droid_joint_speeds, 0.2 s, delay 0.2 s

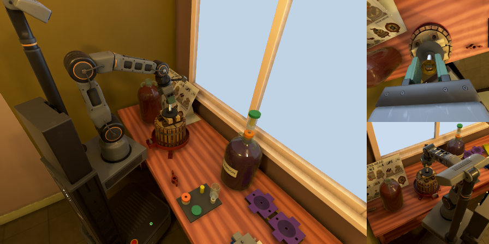R joints 17 -14 124 -5 54 18, 380 -114 331, 24 -15 -96, -54 -84 0, 32. Torso joints 477. Base. Camera -303 -705 874, 64 47 -61, 60 -80 2

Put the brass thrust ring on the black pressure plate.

[0.01, 0.01, 0.08, 0.00, -0.09, 0.00, 1.00, 0.000, 0.000, 0.000, 0.00]
